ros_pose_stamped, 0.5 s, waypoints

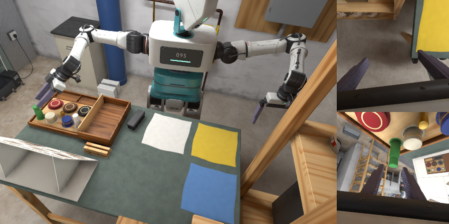R 349 -669 127, 40 -64 -65, 84 54 -1, 48. L 341 452 152, 0 0 -100, 0 -100 0, 128. Base. Camera 1053 -19 898, -69 -1 -73, -9 99 7
right_pose: {position: {x: 0.3488, y: -0.6692, z: 0.1270}, orientation: {x: 0.435, y: 0.799, z: -0.202, w: 0.363}}
right_gripper: {position: 0.0476}
left_pose: {position: {x: 0.3410, y: 0.4517, z: 0.1520}, orientation: {x: -1.000, y: -0.001, z: 0.000, w: 0.001}}
left_gripper: {position: 0.1280}
base: {forward: 0.0000, left: 0.0000, turn_left: 0.000}

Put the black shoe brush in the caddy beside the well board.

right_pose: {position: {x: 0.3352, y: -0.6452, z: 0.1725}, orientation: {x: 0.432, y: 0.869, z: -0.125, w: 0.205}}
left_pose: {position: {x: 0.3410, y: 0.4515, z: 0.1519}, orientation: {x: -1.000, y: -0.001, z: 0.000, w: 0.000}}
